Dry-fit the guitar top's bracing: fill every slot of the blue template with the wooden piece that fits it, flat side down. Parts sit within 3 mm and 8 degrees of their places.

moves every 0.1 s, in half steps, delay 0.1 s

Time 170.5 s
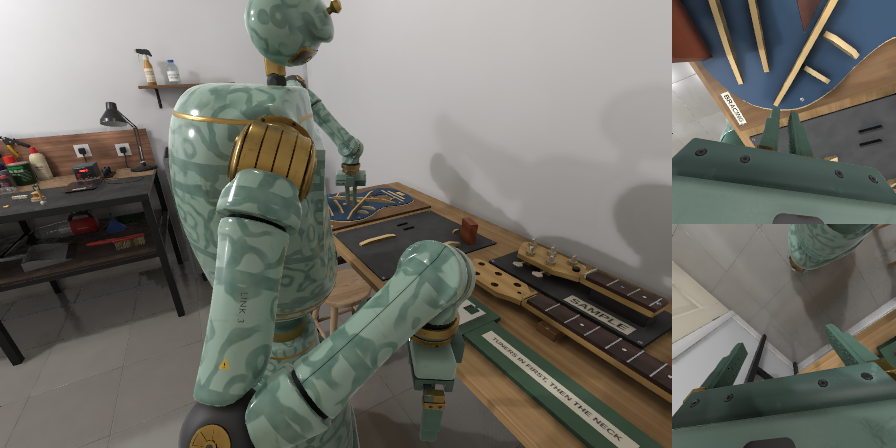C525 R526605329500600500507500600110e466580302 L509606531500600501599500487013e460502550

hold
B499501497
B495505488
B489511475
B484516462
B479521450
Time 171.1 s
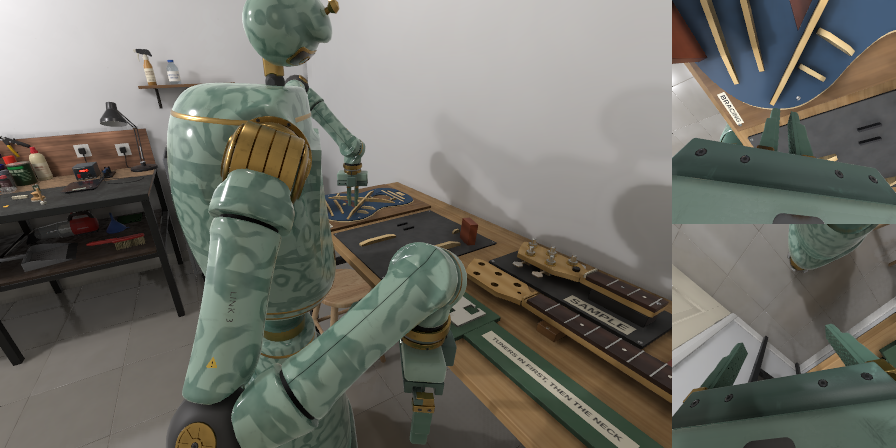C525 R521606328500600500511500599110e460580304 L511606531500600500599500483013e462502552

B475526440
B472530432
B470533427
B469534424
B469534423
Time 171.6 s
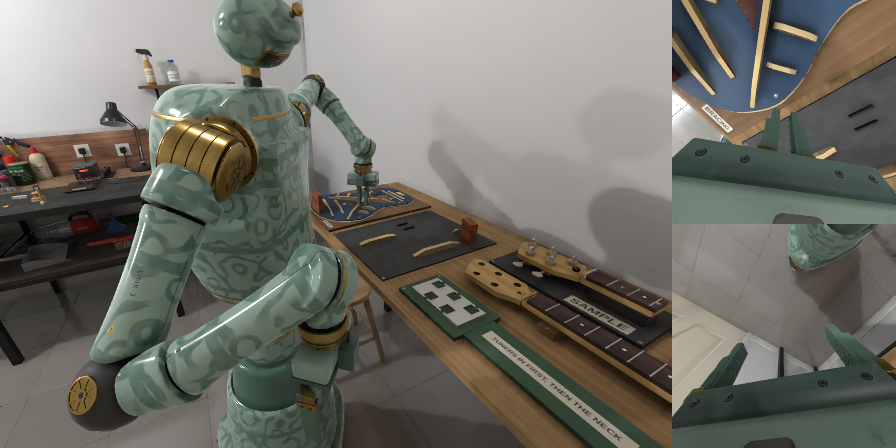C525 R487605329500600500532500595110e422580319 L522606529500600500593500462013e479502560

B470533424
B471532428
B474528436
B477524445
B482519456
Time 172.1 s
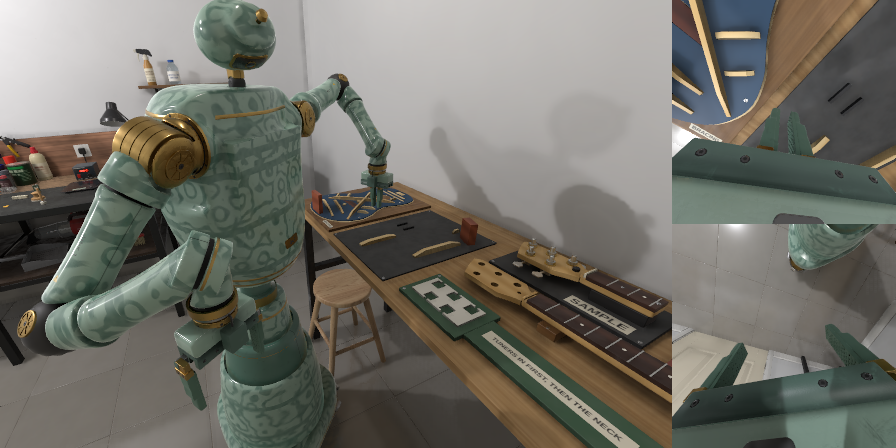C525 R448605341500600500556500583110e383580348 L534607525500600500579500439013e501502566

B486514467
B492508481
hold
hold
hold
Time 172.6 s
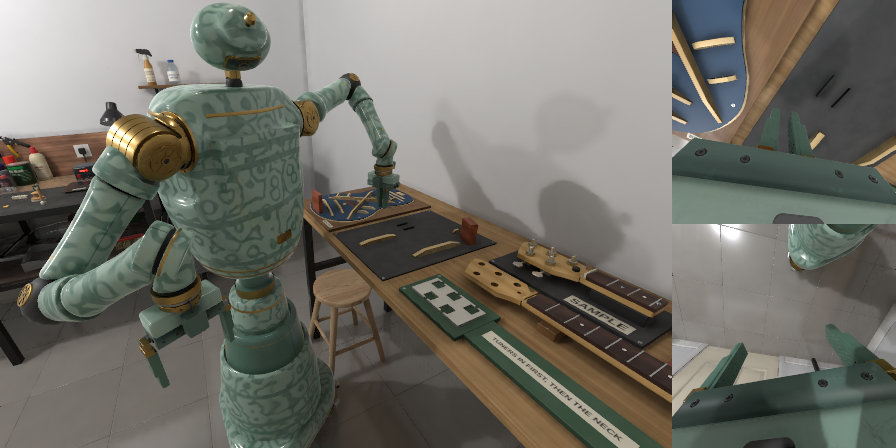C525 R434605348500600500564500577110e370580362 L538607522500600500573500431013e510502566

hold
hold
L508494484500504500500
L515490465500510500500
L519490444500516500500
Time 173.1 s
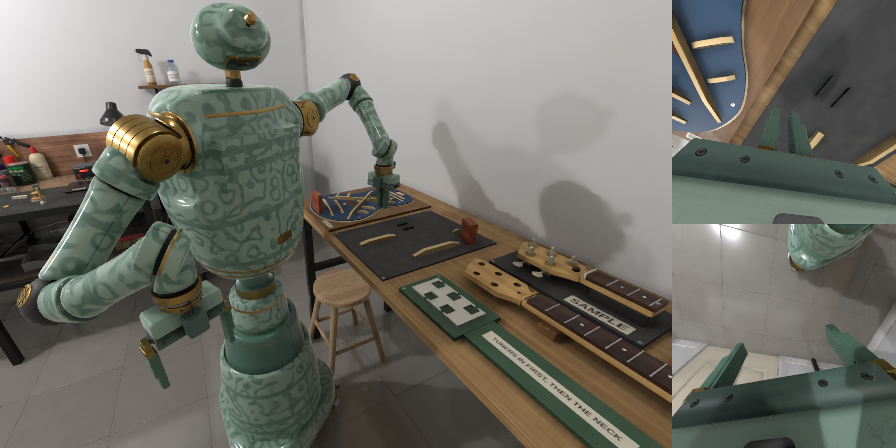C525 R434605348500600500564500577110e370580361 L539606521500600500572500431013e510503566

L515494429500520500500
L507496423500522500500
L496498421499522498514
L480504424499524498500
L468510428500524500500
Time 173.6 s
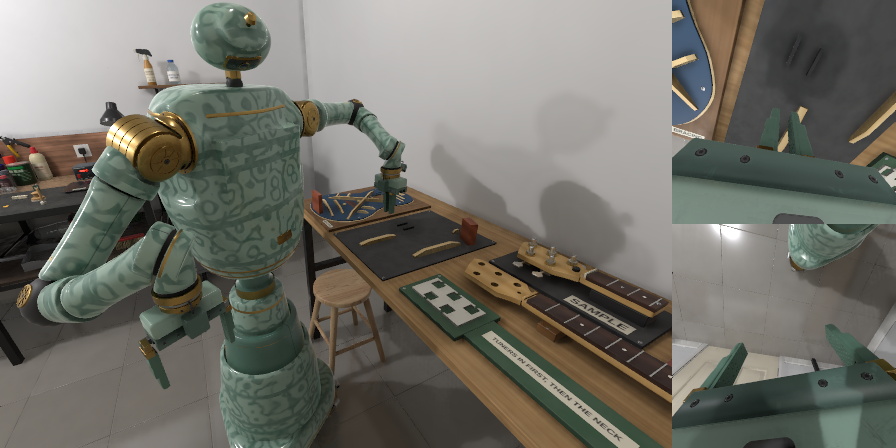C525 R434605348500600500564500577110e370580361 L541605503500600500559500419023e513529566

L460522437500522500500
L459534448500518497500
L465542466500512497500
L477542480500506500500
L488534492
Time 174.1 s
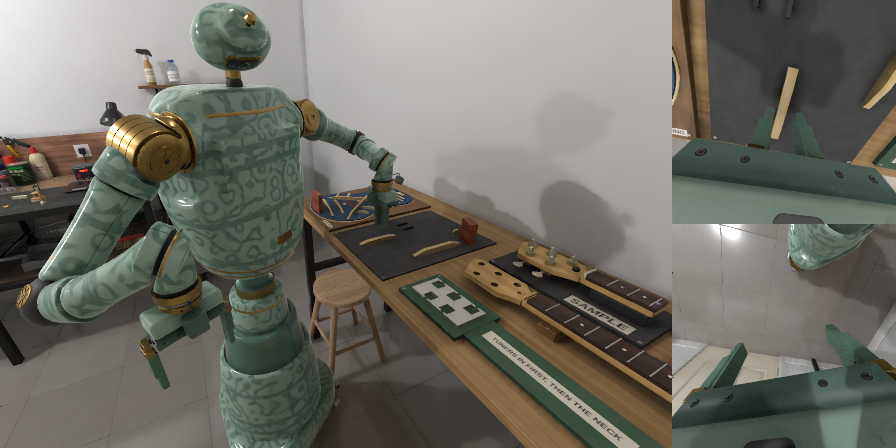C525 R434605348500600500564500577110e370580361 L532611488501600500544500410027e514553558

L496522498
L498510501
hold
hold
hold
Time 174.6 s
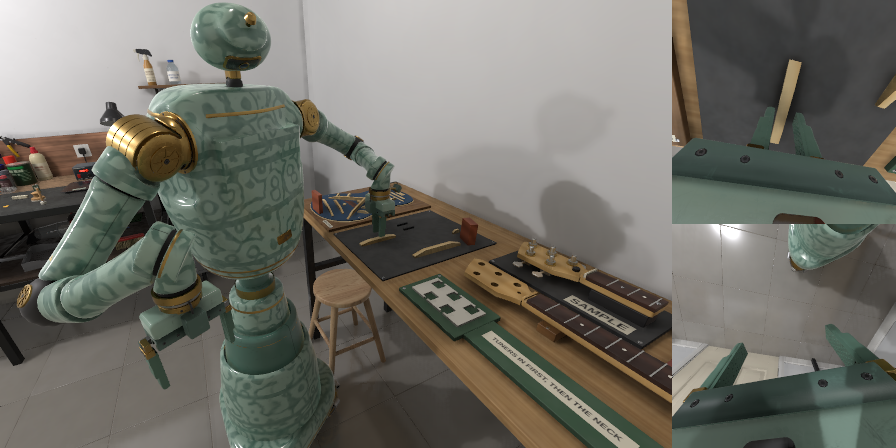C525 R434605348500600500564500577110e370580361 L531617487500600500544500410027e513557557

hold
L498508501
L497516502
L497522502
L498522501
L500518500
L500510500
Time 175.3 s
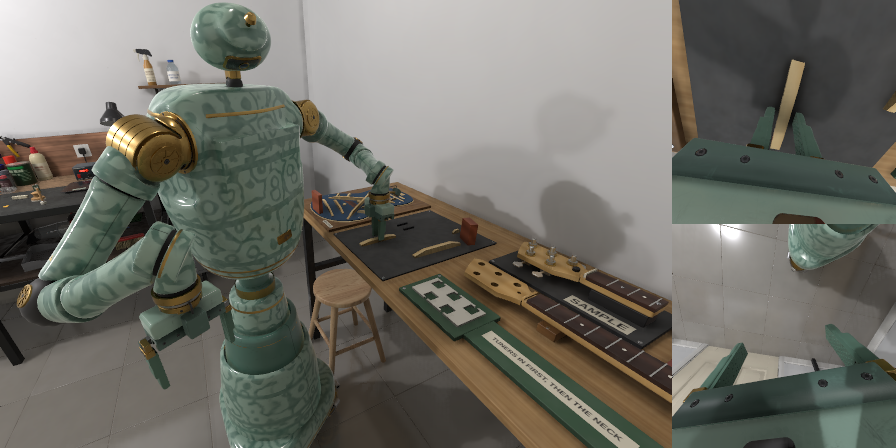C525 R434605348500600500564500577110e370580361 L530621488500600500544500410027e512559557

hold
hold
L500500500500500500473
hold
hold
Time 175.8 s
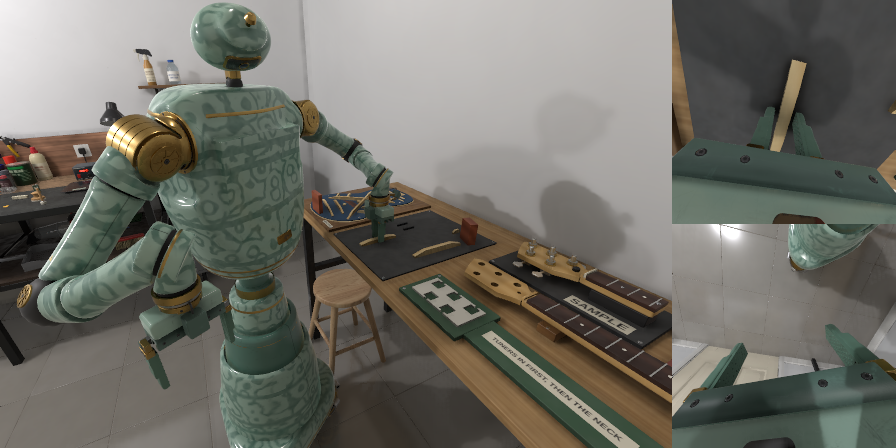C525 R434605348500600500564500577110e370580361 L530622488500600500544500410026e511559557

hold
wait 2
L500480503
L502460509500498500500
L508446527500490500500
L513444548500480500500
